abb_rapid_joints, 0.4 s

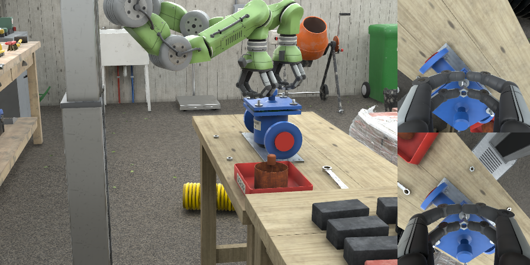R joints -23 -23 55 81 119 149 7, 406 -65 981, 0 0 -100, -70 71 0, 0, tips 18 -9 128, 18 4 126, -18 14 130, -18 -14 130. L joints -15 4 53 47 132 131 -75, 543 73 981, 0 0 -100, 74 -67 0, 0, tips 18 11 129, 18 -6 127, -18 -14 131, -18 14 131. Torso joints 837. Base. Camera 1 -1634 1315, 14 95 -26, 99 -14 -1
T_ROB_R: MoveAbsJ [-22.5,-23.1,55.3,81.1,118.9,148.8,7.1], vmax, fine, tool0;
T_ROB_R: g_MoveTo 0.0;
T_ROB_R: Set_thumb [18.4,-9.5,127.6];
T_ROB_R: Set_index [18.4,4.5,126.4];
T_ROB_R: Set_middle [-18.4,13.7,130.2];
T_ROB_R: Set_ring [-18.4,-14.2,130.2];
T_ROB_L: MoveAbsJ [-15.1,4.2,52.9,47.0,132.0,131.2,-75.1], vmax, fine, tool0;
T_ROB_L: g_MoveTo 0.3;
T_ROB_L: Set_thumb [18.2,10.8,128.6];
T_ROB_L: Set_index [18.4,-5.6,127.3];
T_ROB_L: Set_middle [-18.4,-13.9,130.6];
T_ROB_L: Set_ring [-18.4,14.5,130.5];
Set_torso [836.8];
Set_base [0.0,0.0,0.0];

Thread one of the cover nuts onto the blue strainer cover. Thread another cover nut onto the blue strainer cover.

T_ROB_R: MoveAbsJ [-22.6,-22.0,52.0,82.2,121.1,146.1,9.4], vmax, fine, tool0;
T_ROB_R: Set_thumb [18.4,-9.1,127.1];
T_ROB_R: Set_index [18.4,3.3,125.2];
T_ROB_R: Set_middle [-18.4,3.3,124.7];
T_ROB_R: Set_ring [-18.4,-3.8,124.6];
T_ROB_L: MoveAbsJ [-15.1,4.6,50.9,47.4,133.6,128.9,-73.7], vmax, fine, tool0;
T_ROB_L: g_MoveTo 0.0;
T_ROB_L: Set_thumb [18.2,9.4,127.3];
T_ROB_L: Set_index [18.4,-3.1,125.5];
T_ROB_L: Set_middle [-18.4,-3.2,124.9];
T_ROB_L: Set_ring [-18.4,3.8,124.9];
Set_base [-0.2,0.1,0.0];
